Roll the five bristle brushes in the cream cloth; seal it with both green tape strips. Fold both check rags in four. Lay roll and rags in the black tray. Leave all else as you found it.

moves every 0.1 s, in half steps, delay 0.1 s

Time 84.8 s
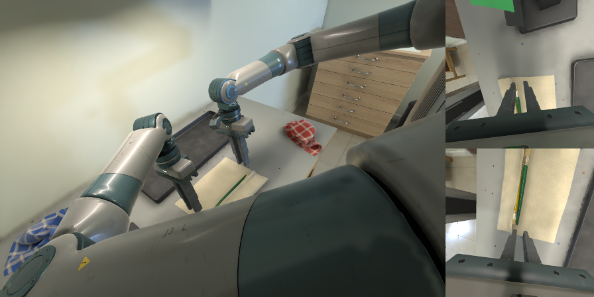C542 R514638380523596482425529560017e567563440 L475638334529593478427536558021e457565265

R534516482494500493500 L530514471
R517510490
R508504497498500499503 L509502495
hold
R502500501500500500496
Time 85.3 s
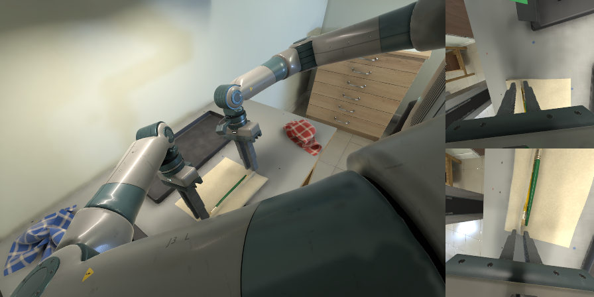C542 R520641377527594479427534559020e570567441 L480640330534591475429542557021e458567262

hold
R503498499
hold
hold
hold
R502498501
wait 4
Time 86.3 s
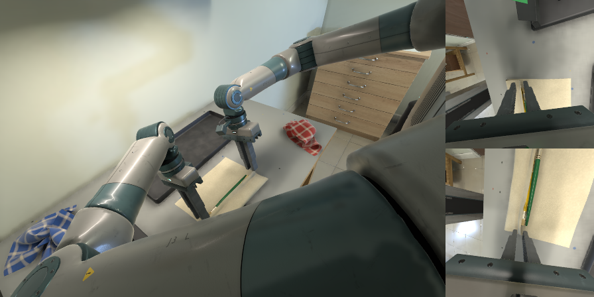C542 R520641377527594479427534559015e570567441 L480640330534591475429542557021e458567262

R503502499 L504502500
R505506498 L505506498
R506512496 L508512497
R509516495 L508514497
R509518495 L509516495
R509518495 L509516495
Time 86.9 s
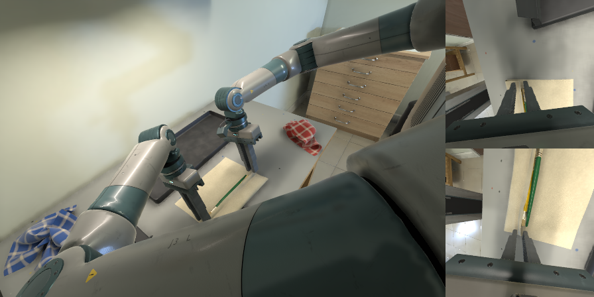C542 R521643376527594479427534559015e570568440 L481642329534591475429542557021e459568262

R506516496 L507514494
R506512496 L506512496
hold
hold
hold
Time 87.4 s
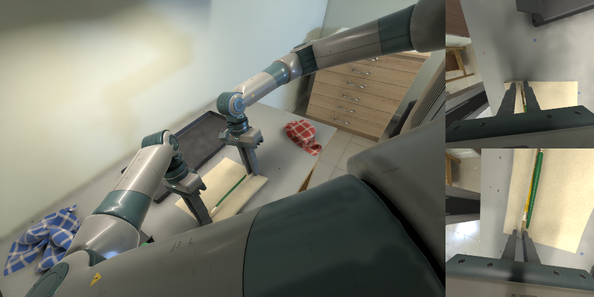C542 R521646376527594479427535559015e571570439 L482645328534591475429542557021e459570262

R502500501502500501497 L502498501500500500495
hold
hold
L503498499500500500505
hold
hold
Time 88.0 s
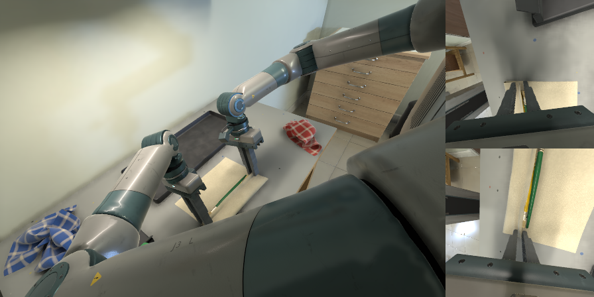C542 R521646376527594480427534559012e571570439 L482645328534591475429542557019e459570262

R503498499500500500495 L502498501499500502494
R503500499
hold
R503500499500500500504
hold
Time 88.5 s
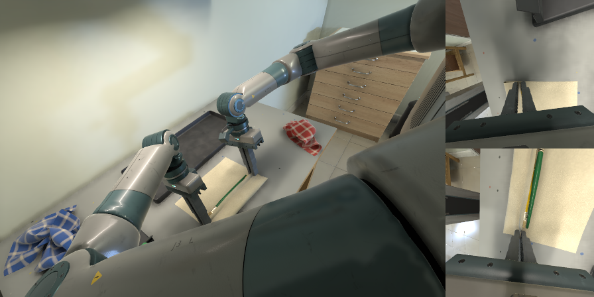C542 R521646376527594480427534559005e571570439 L482645328533591474429542556010e459570262

R503498499499500502497 L503498499500500500497
R502500501
R504500502500500500505 L502500501
hold
hold
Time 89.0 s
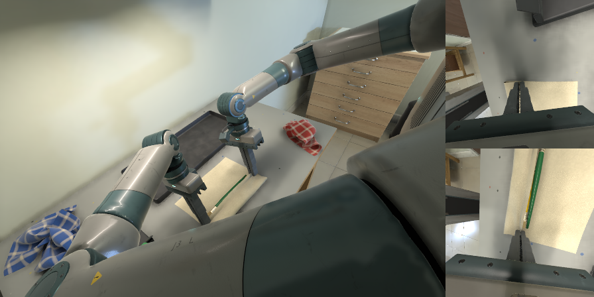C542 R521646376527594479427534559003e571570439 L482645328533591474429542556004e459570262

hold
R503498499499500502495 L503498499500500500495
hold
hold
R502500501500500500500
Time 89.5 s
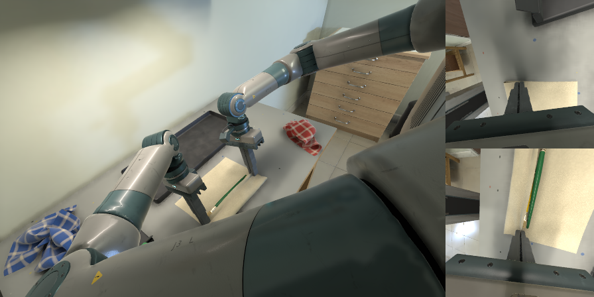C542 R522647375527594479427534559001e571570440 L482646329533591474429542556002e459570262

hold
hold
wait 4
R502496501497500497500 L500496500497500497500
R500494500494500493500 L500494500495500496500
R499490502491500490500 L499492502492500492500
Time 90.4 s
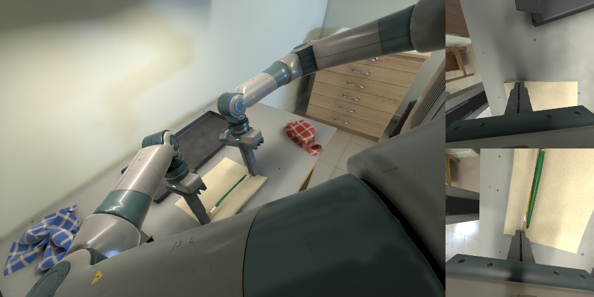C542 R522647376527594479427534559001e571570439 L482646328534591474429543556002e459570262

R498488504488500486500 L499492502491500490500
R496488505487500484500 L499492502490500487500
R495488507486500481500 L499492502490500487500e497496532
R495490507486500481500 L498492504490502487500
R495492507486500483500 L497494503490500487500
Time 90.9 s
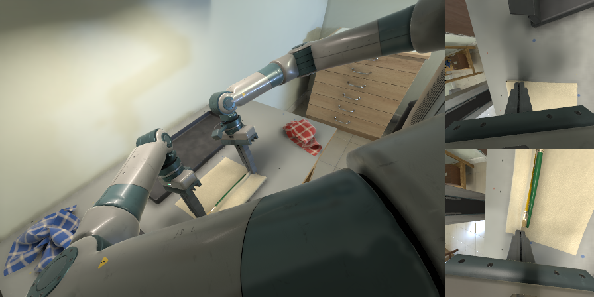C542 R521645376537588472431547555001e568570437 L481644329541586469433552553002e459570267

R495494507487500486500 L497494503490500487500
R495494507487500486500 L498494504490500487500e499494537
R495496507489500484500 L498494504490500489500
R495496507489500484500 L497496503490500489500e498486540
R496498505492500488500 L497498501491500492500
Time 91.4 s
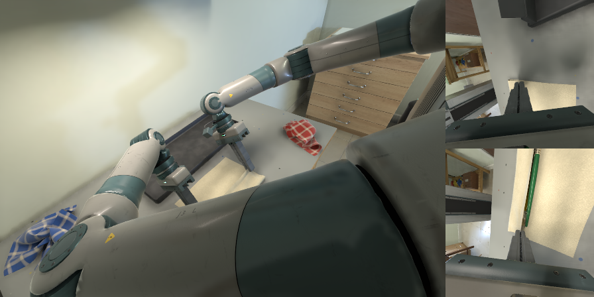C542 R519644378548580463438561550001e564571433 L480643330549579463439562549002e459569273

R496498505492500492500 L497498501494500493500e497488532
hold
R502498501 L502498501498500499500
hold
hold
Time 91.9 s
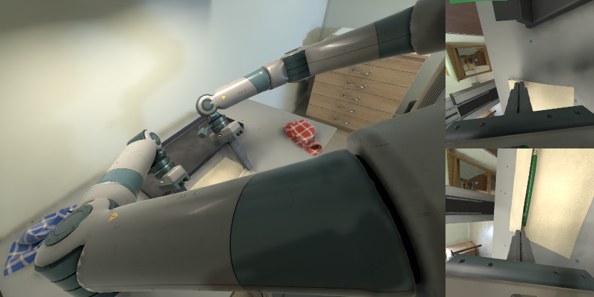C542 R518643379553575459442567547001e562571430 L479643330553574459442567547002e458567278

hold
R502498501500500500514 L503498499500500500515
R502498501500500500505 L503496499500500500505
R502496501500500500494 L503496499500500500493
L502496501
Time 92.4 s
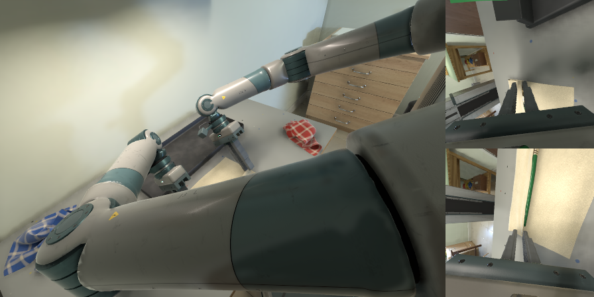C542 R518643379553575459442567547010e561571430 L479643330553574459442567546005e458567278

R502496501500500500503 L502496501500500500504
L502496501
R502496501 L502496501
hold
hold
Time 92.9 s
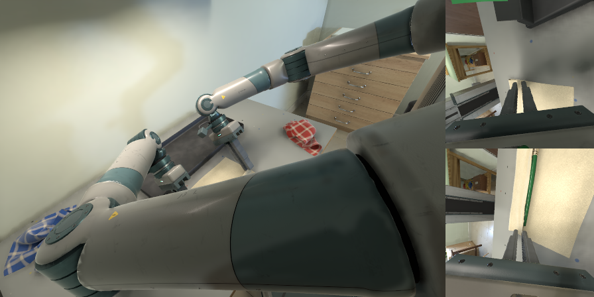C542 R518643379553575459442567547012e561571430 L479643330553574459442567546012e458567278

hold
R497494503502500501504 L498492506502500501500
R488488508503500503500 L491486511505500504504
R471478516508500512500 L479478524510500513500
R458474521515498520504 L472474536515500520503
R451474522521498527500 L468476543521500527500
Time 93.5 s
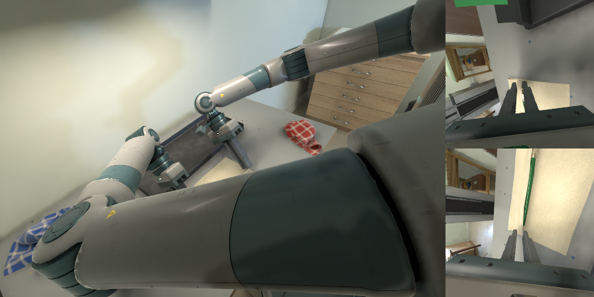C542 R515641380551576461441565548016e560570431 L477641332551576461440564548016e458565278

R452480521524500530500 L470480544524500530503
R453486517525500533500 L472486540525500533500e487474484
R456492516527500533504 L474490539527500533500e489476480
R459494515527500533500 L477494538527500533500
R461498516525500533500 L478498536527500533504
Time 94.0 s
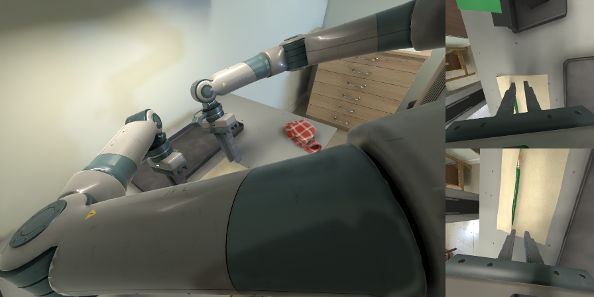C542 R505638384533591476429541557024e560562435 L470638341532591475429541557022e455559275

R461504514525500533500 L480504537526500531500
R461510514525500533504 L480510537526500531500
R463524510523500532500 L481524533524500530500
R467534510520500528500 L485536530523500527500
R480538507514500519500 L491538520515500520500
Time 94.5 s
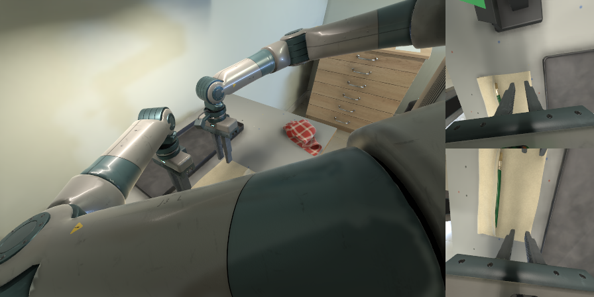C542 R495639387509599494422511562028e560559437 L465639349509599493422511562026e455559270

R489530504 L495530511509500510505
R499518502503500503500 L498516504
R502508501501500503500 L502506501502500501497
hold
L503498499
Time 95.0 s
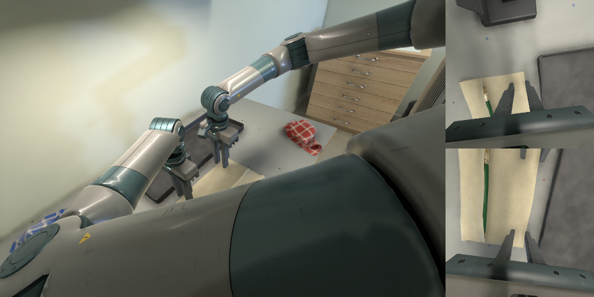C542 R492646388501600500422500562028e561562436 L463646351500600500422500562028e456562268

hold
hold
R502498501
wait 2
R504496502500508500500 L501498498500492500500
R505496504500516500500 L499498497500484500500
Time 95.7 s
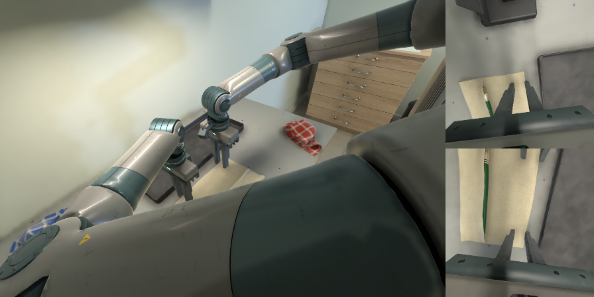C542 R492646388500600500422500562028e561562436 L463646351500600500422500562028e456562268

R507498509500528500500 L498498495500472500500
R510498513500536500500 L496498494500464500503
R512498514500540500500 L494498493500460500500
R512498514500542500500 L494496493499458502496
R512498514500542500500 L494496493499456502500
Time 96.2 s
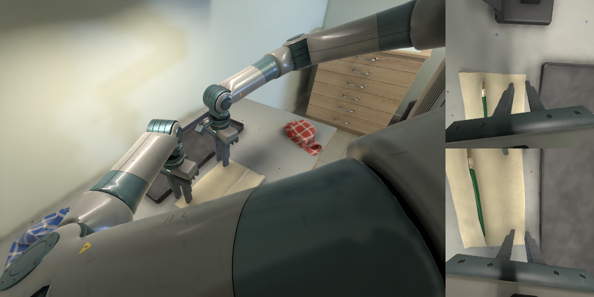C542 R494646390500600500438500579028e563563437 L462646350500600500410500543031e456563267

R512498514500544500500 L494498493500456500500e501502498
R512500514500544500500 L494500493500456500500
R510502513500544500503 L492500492500458500500
R510502513500542500500 L494502493500458500500
R510502513502542501495 L494502493500458500500
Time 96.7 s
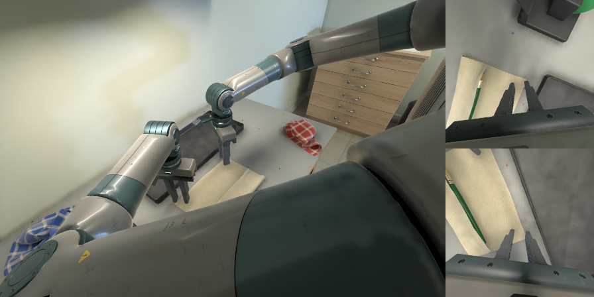C542 R495646393500600500467500594031e566566438 L460646349500600500401500511027e457564265

R510504511502536501500 L496506494500464500503
R509508508500528500500 L497506497500474500500
L499506497500484500497
hold
hold
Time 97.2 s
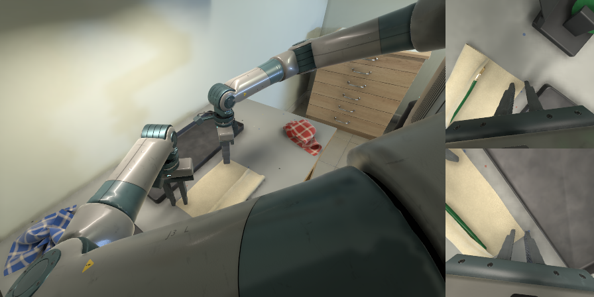C542 R497647395501600500488500599025e569568439 L459647348500600500401500489026e458566264

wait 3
R502500501 L503500499
R502506501 L503504499
R502508501 L503506499
R503508499
R503508499500500500495 L502504501500500500494
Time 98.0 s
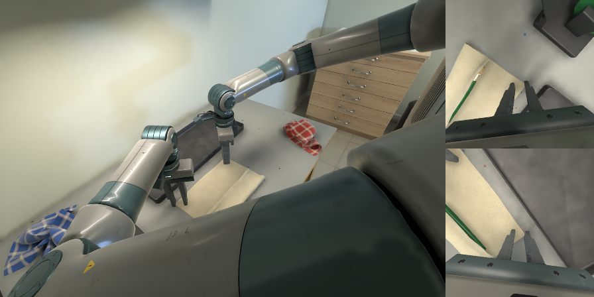C542 R497648395500600500488500599025e569568439 L459648348500600500401500489026e458566264

R503508497 L504504500
R503506497500500500496 L504504500500500500497
R503504497 L506504501
R503504497500500500496 L506504501500500500496
R504504495
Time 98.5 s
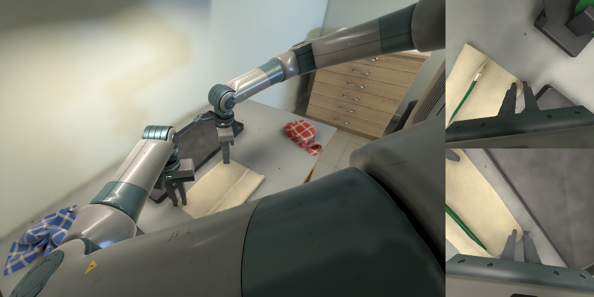C542 R497648395500600500488500599017e569569438 L459648348500600500401500489018e458567264

R504506495500500500496 L507504499500500500495
R504504495 L507502499
R504504495500500500497 L507502499500500500497
L507502499
R503504497501500498497 L505504498
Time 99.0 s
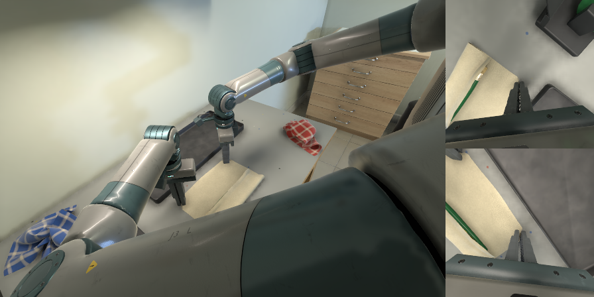C542 R497648394500600500488500599006e569569438 L460648348500600501401500489003e458567264

R504504495 L505504498
L507504499497500501495
R504504495 L508502497
R506504496500500500500
L505504498
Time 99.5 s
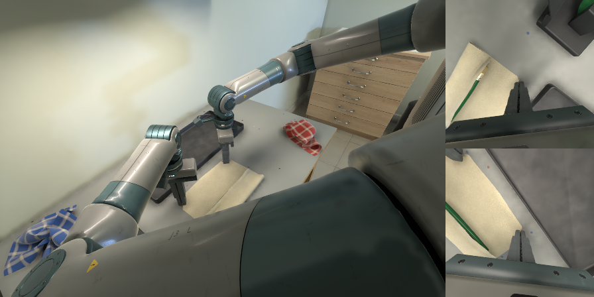C542 R497648393500600500488500599002e568569438 L461648348500600500401500489002e458567264

hold
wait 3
R503502499 L503500497
R503496499 L503494497
R505486498 L503484497501502498500
R505474498500498500500 L503472497
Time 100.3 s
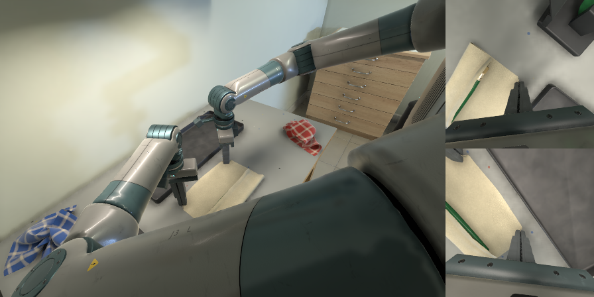C542 R497648393500600500488500599002e568569438 L461648348500600500401500489002e458567264

R505464498499496502500 L506462496500506500500
R508458497499492502500 L509456495500508500500
R511456494500488500500 L509456493498512499500
R512456492500484500500 L512454492498516499500
R514456488500482500500 L513456490500520500500
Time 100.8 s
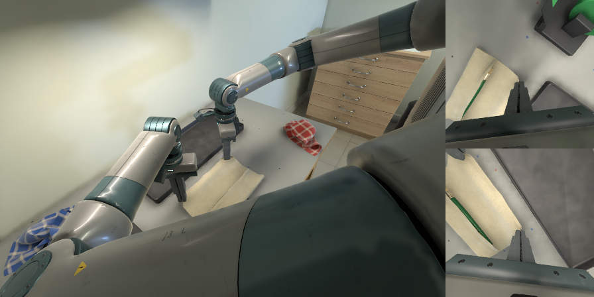C542 R498641392500600500484500599002e568566440 L462641347500600500400500493002e457564263

R516458487500478500500 L516456487500522500500
R522460485500474500500 L520460485500524500500
R524464484502472501500 L522462483499528502500
R528468481502468501500 L526468481501532503500
R528472480504466502500 L529472478501534503500
